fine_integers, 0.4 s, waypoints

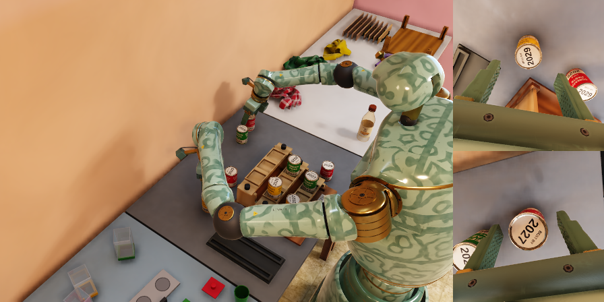R 713 -248 57, 29 1 -96, 0 -100 -1, 73. L 590 185 129, 0 0 -100, 38 -92 0, 73. Base. Camera 38 891 1142, 41 -59 -70, -81 -58 2
71333,-24807,5728,-31028,5,-4540,7266,59041,18533,12944,30809,6109,-39,7260,0,0,0

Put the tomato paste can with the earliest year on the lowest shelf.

71288,-24782,4747,-31025,-2,-4580,7266,59031,18530,12961,30809,6110,-38,7260,-1,-3,0
